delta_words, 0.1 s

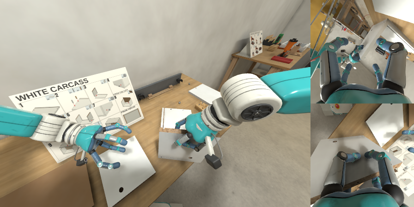R 87 317 175, -38 92 12, -56 -33 76, 18, tips 0 -15 121, 16 0 122, 0 17 123, -16 0 122. L -103 319 151, 95 30 -13, -27 94 21, 86, tips 0 50 123, 49 0 123, 0 -50 123, -50 0 123. Base. Head 2 42. Camera 481, 0 67 74, 100 0 0

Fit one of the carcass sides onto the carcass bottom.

R up 2 away 1 ccw 5 tipright 1 close 15t500535469i456500449m500454445r544500448 L right 0 open 1t500500500i501500499m500500500r500500500 B500500500
